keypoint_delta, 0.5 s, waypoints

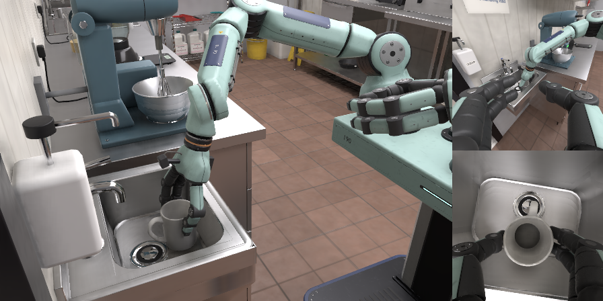R -126 572 726, -28 95 -16, -48 0 88, 69, tips 0 -46 176, 15 44 178, -15 46 178. L 221 249 587, -84 31 44, 47 1 88, 39, tips 0 32 176, 15 -30 178, -15 -30 178. Camera 653, -1 48 88, 100 3 0

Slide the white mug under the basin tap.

R469492494520501509502500460t500528494i500478496m500477496 L500500500498499497503499505t500500500i500500500m500500500
